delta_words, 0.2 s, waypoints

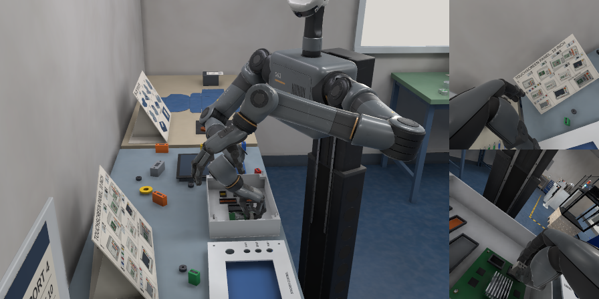R 100 873 1399, 3 100 3, 100 -3 4, 7, tips 17 34 123, 24 57 125, 6 58 124, -14 42 56. L -12 543 1072, 1 100 1, 97 -1 25, 96, tips 17 13 122, 29 -106 123, 6 -107 125, -18 -107 121. Base. Camera 928, 0 41 91, 100 -1 0

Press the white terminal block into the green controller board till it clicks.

R down 1 near 1 tipnear 2 tipleft 1 close 7t502515495i499491497m500493497r500499500 L right 0t500500500m500500500r500500500 B500500500
